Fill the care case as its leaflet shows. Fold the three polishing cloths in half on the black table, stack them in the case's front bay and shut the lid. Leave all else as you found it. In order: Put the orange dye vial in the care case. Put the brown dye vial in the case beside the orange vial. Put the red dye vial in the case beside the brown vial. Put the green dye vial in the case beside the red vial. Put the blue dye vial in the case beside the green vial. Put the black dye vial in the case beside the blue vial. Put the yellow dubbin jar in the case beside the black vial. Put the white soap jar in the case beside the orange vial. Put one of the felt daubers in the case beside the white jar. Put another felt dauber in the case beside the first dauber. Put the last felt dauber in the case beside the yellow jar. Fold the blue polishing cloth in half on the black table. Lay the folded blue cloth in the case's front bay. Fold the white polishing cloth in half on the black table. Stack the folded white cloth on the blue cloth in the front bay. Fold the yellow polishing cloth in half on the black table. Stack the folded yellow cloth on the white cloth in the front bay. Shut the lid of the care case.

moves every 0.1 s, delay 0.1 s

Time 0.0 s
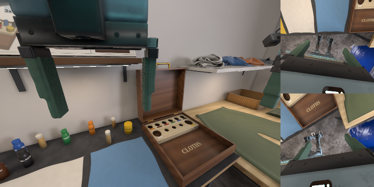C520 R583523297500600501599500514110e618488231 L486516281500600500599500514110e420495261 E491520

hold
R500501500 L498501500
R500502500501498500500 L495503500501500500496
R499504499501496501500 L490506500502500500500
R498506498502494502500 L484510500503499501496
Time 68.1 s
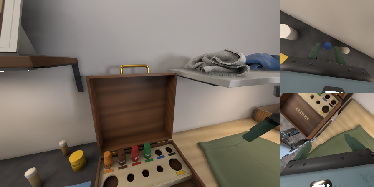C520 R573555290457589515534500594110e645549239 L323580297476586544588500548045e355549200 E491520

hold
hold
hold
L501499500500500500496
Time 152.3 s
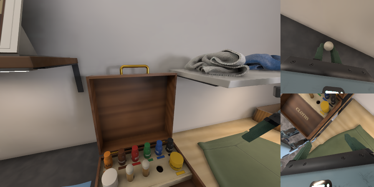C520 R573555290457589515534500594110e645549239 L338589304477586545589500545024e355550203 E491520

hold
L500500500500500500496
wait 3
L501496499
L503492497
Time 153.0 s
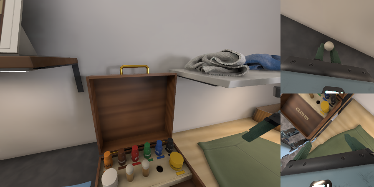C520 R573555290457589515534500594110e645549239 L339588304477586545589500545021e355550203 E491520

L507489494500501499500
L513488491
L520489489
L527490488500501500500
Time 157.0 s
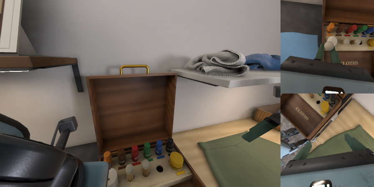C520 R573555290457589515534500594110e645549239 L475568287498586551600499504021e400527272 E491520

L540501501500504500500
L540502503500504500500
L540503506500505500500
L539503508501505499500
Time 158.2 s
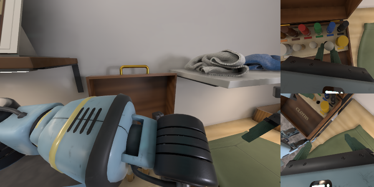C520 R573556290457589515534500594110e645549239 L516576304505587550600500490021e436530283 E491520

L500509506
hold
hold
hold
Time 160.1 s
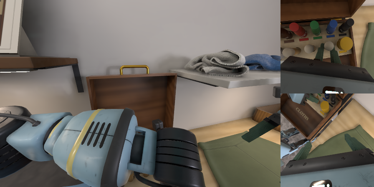C520 R573556290457589515534500594110e645549239 L516583305505586550600500491021e437534284 E491520

L500509500
L500507500
L500505500
hold
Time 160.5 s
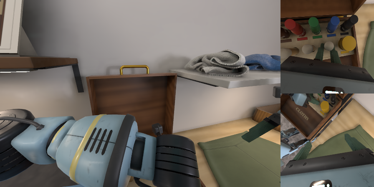C520 R573556290457589515534500594110e645549239 L516586305505586550600500491021e437536284 E491520

hold
hold
L500502500500500500515
hold
hold
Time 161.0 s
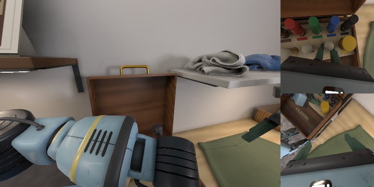C520 R573556290457589515534500594110e645549239 L516587305505586551600500490033e437536284 E491520

hold
hold
hold
L500500500
L500497499
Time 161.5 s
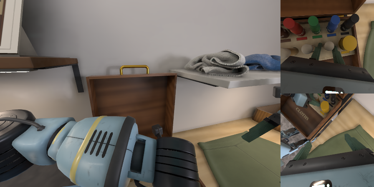C520 R573556290457589515534500594110e645549239 L516587305505586551600500491036e437536284 E491520

L500493498
L500484496
L500474493
L498470492499499500503
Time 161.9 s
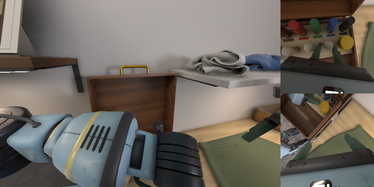C520 R573556290457589515534500594110e645549239 L516580303505586551600500490036e437532284 E491520

L496472492498498500500
L487477493498495500503
L473482494497491500500
L460487495496488500500
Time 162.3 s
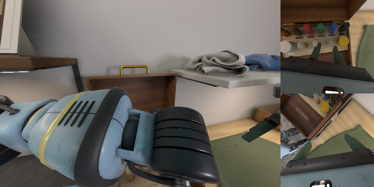C520 R573556290457589515534500594110e645549239 L510569300502588548600499498039e432527282 E491520

L450491496496487500500
L449494497496487500503e458492489
L454497497496487499500e463486485
L460500497495487499500e467490486
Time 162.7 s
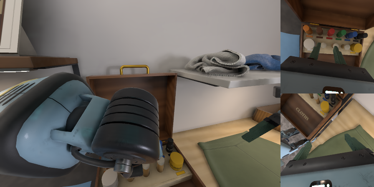C520 R573555290457589515534500594110e645549239 L489566298494590543598498518042e416523277 E491520

L464501497495487498500
L465502497496486498500
L466502497496486498500
L467502498496487498500
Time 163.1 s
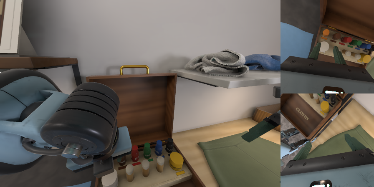C520 R573556290457589515534500594110e645549239 L473567297489593535593497538042e403524273 E491520

L468503498496487498500
L469503497496486498500
L470503497495486498500
L471503498495486498503e479504486
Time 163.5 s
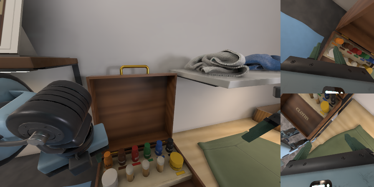C520 R573556290457589515534500594110e645549239 L459568296486596526583497556042e392527267 E491520

L472503498496487498500e481502485
L473503497496487498500
L474503497496486498500
L475503497497486498500
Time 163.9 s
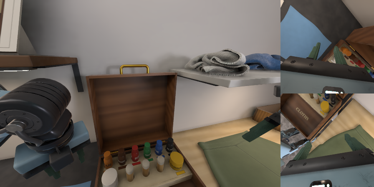C520 R573555290457589515534500594110e645548239 L447569295485597517569498572045e383529261 E491520

L476503497497486498500
L477503498498487497500
L478503498498487497500
L479504497498486497500
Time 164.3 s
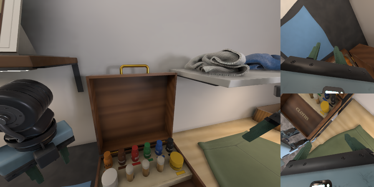C520 R573555290457589515534500594110e645549239 L437571294487599511553498585045e376532254 E491520

L479504498499486497500
L480504498499486497500
L481504498499486496500
L481504498498486496500e489502484
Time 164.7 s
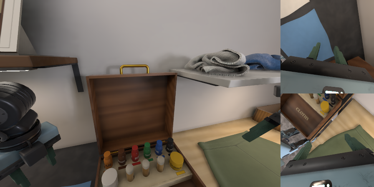C520 R573555290457589515534500594110e645549239 L428573292490599506533497594045e371535248 E491520

L482504498498486497500
L484504498499488498500
L487504498499490498500
L490502498499492498500
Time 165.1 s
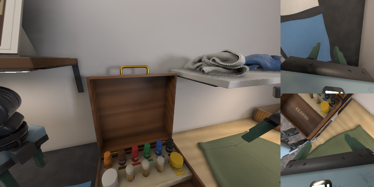C520 R573556290457589515534500594110e645549239 L421575292494600502515498599045e367537242 E491520

L494502499499494498500
L497501500
L499500500500499500500
hold
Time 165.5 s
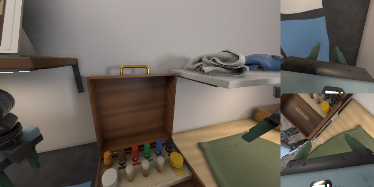C520 R573556290457589515534500594110e645549239 L419575291495600501509499600045e366537241 E491520

hold
B496502502
B485505506
B471510512
B458514517
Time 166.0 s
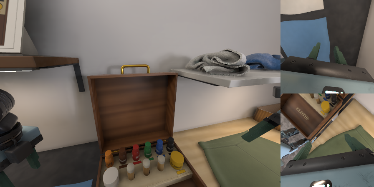C520 R573556290457589515534501594110e644549236 L419575291495600501509500600045e365537236 E491520

B451516521
B450516521
B456514518
B467511514
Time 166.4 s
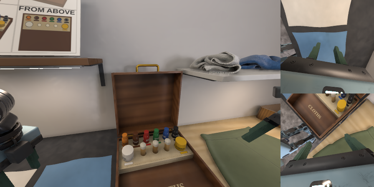C520 R573556290457589515534500594110e645549239 L419575292495600501509499600045e366538241 E491520

B483506508
hold
hold
hold
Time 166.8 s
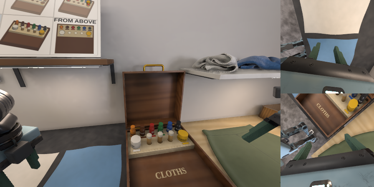C520 R573556290457589516534500594110e645549239 L419575292495600502509499600045e366537241 E491520

hold
hold
hold
hold
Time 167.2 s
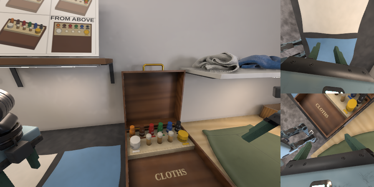C520 R573556290457589515534500594110e645549239 L419575292495600501509499600045e366537241 E491520

E503509
E512531
E522560
E530580
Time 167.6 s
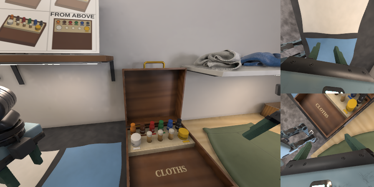C524 R575554288458589517537500593110e645548235 L421574294495600502512499599045e366536245 E493524

E530579
E521557
hold
hold
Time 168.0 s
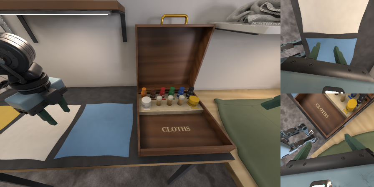C541 R582547282460589521547500588110e645541220 L429567305496600502523499597045e369529262 E500542

hold
hold
hold
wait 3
R500501501500500501500
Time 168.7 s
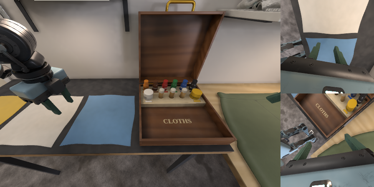C543 R582547281460589522548500588110e645541220 L430567306496600502524499597045e369529264 E500543

R499502502499500502500
R498504503499501503500e500509503
R497505504499501504500e499515508
R495506505498500505500e498515511
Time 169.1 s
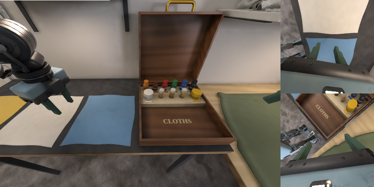C543 R581549282456587521549504587110e645545222 L430567306496600502524499597045e369529264 E500543

R493506506498500505500e497515513
R490507508498500505500e497519515
R487508509497499506500e495520519
R483508510496498506500e493520524
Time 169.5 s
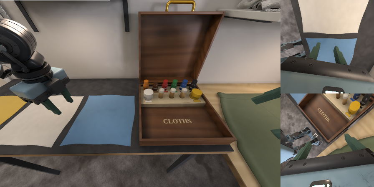C543 R577552286449584517547511587110e643552228 L429566306496600502524499597045e369529264 E500543

R479507511497497505500e490519529
R475507511497495504500e489517530
R471506510496494504500e486513533
R467504509496494502500e483509537
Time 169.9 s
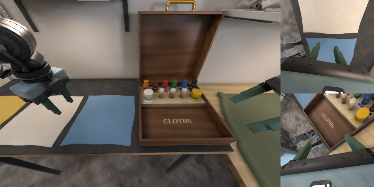C543 R566555291442581509540519589110e638560242 L429567306496600502524499597045e369529264 E500543

R464503508497493500500e481505539
R462502507498492498500e479500540
R461501505499491496500e477495540
R461500503499491495500e474489539
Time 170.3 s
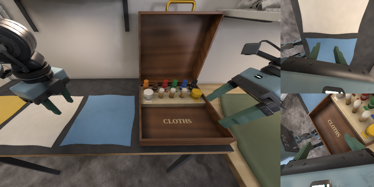C543 R550556294444583499530522593110e629559260 L430566306496600502524499597045e369529263 E500543

R462501501500492493500e474485536
R463501499501492491500e473481534
R466501498502493490500e472477531
R469502497502494489500e473475527
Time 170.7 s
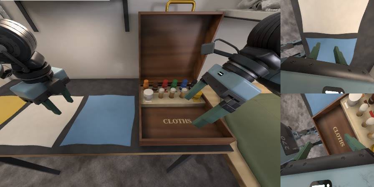C543 R534556294457590493521518596110e617551276 L430567306496600502524499597045e369529264 E500543

R473503496503494488500e472474524
R477503496504495488500e473474520
R481503497504496489500e477474515
R484503498504497490500e480474511
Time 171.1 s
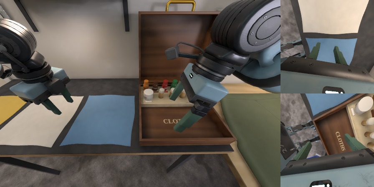C543 R523558292474597495516510598110e605540285 L430566306496600502524499597045e369529264 E500543

R487503499505498491500e480478509
R490503499504499492500e483483507
R493503499503499493500e487486505
R496502500503499495500e490488503
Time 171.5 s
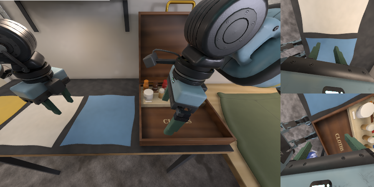C543 R519559292487599500515502599110e598531288 L430567306496600502524499597045e369529264 E500543

R497501500502499497500e494491501
R499500499501500498500
hold
R500500500
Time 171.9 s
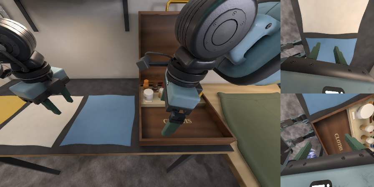C543 R518559292491600502514499599110e596529288 L430566306496600502524499597045e369529263 E500543

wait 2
R496500502500499500497 L500500501
R491500505500499500488 L501500501500499500500
R485501509500499499500e486495505 L502501503500497499500
R478502512500498498486e480486505 L504502504500496499500
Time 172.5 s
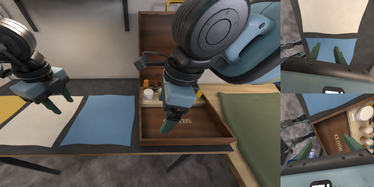C543 R516559293491600502513499599098e594529289 L430566306496600502523499597045e369529264 E500543

R473503516500497498500e473489507 L504504505499495499500
R470505517500497498486e470495508 L505505505499494498500
R471507517500497498500 L505506506500494498500
R473509516500496498486 L504507505500494498500
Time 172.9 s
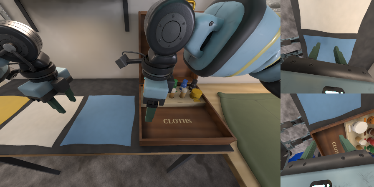C543 R503561301494600501509500600070e579525293 L432568308498600501515499599045e371529266 E500543

R476511514500496498500 L504508504500494498500
R478511513500497498488 L504509504500494499500
R481513511500497498500 L504510504500495500500
R484515510500497498500 L503511504500496500500
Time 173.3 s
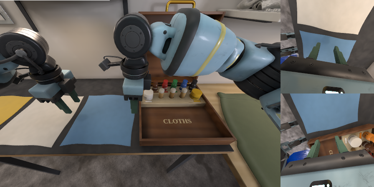C543 R493566307498600500504500600045e567527295 L434572310500600500506500600045e372531267 E500543

R487519509 L503513504500497499500
R488524508501499499500 L503515503500497499500
R491526506 L502515502500497500500
R494524504500499500500 L502513502
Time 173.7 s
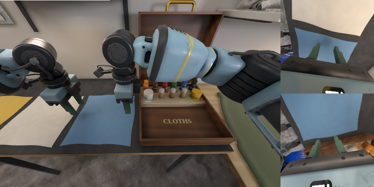C543 R487575311500600500501500600045e562532296 L435578312501600500501500600045e372534268 E500543

R497517502500499500500e496507501 L501509501500499500500
R498510501e499501500 L500506501
R499504500
hold
